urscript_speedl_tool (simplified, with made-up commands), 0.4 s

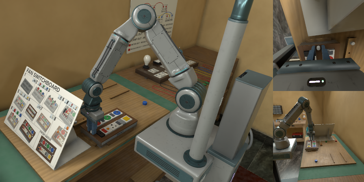R -137 687 833, 0 100 0, -75 0 67, 21. Base. Camera 1578, 5 48 87, 99 -10 0

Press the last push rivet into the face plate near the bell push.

speedl(in_tool([-0.001, 0.006, -0.043, 0.00, 0.00, 0.05]), a=5)
rq_move(205)
set_base([0.000, 0.000, 0.000])
